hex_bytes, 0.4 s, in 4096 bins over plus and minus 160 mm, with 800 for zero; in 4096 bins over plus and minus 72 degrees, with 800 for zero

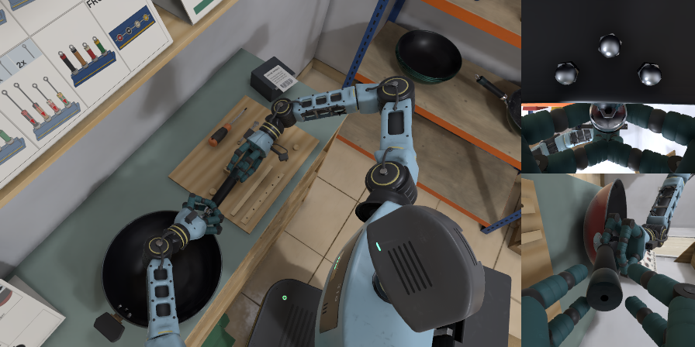R 17 940 492, -59 29 -75, -17 -96 -23, 36, tips 18 -27 131, 19 26 131, -19 25 131, -19 -26 131. L -46 976 406, 55 37 75, -81 0 59, 19, tips 19 18 108, 19 -18 107, -19 -4 107, -19 4 106. Base. Camera 1090, 8 88 46, 100 -9 0

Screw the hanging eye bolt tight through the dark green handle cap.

80B8016E9800800800B597FA80C805800800800800800800800800800800800800800800800F5C800800800800800800800800800800800800800800800
